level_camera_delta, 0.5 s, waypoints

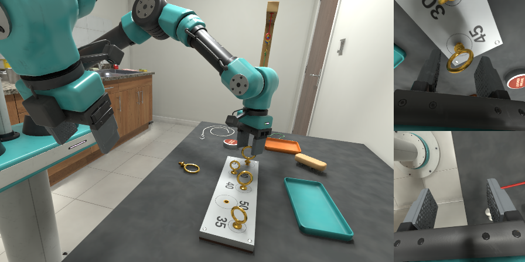R -167 133 332, 11 92 38, 96 0 -28, 72. L 174 250 612, 0 100 0, -51 0 86, 51. Camera 331, 2 33 95, 100 -6 0

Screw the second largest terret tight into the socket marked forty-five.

R500500500 L500500500500379500500
